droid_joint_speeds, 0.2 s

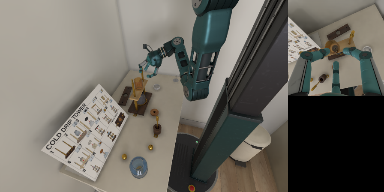R joints 58 -11 131 70 -97 98, 366 -132 1000, 55 2 -83, -63 -65 -44, 42, tips 0 -28 153, 26 15 152, -26 15 152. Torso joints 768. Base. Camera 94 513 1474, 30 -65 -70, -93 -36 -7

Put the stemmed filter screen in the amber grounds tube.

[0.50, -0.03, -0.15, 0.15, -0.43, -1.38, 0.79, 0.000, 0.002, 0.000, 0.002, 0.004, 0.001, -0.002, 0.004, 0.001, 0.000, 0.000, 0.000, 0.00]
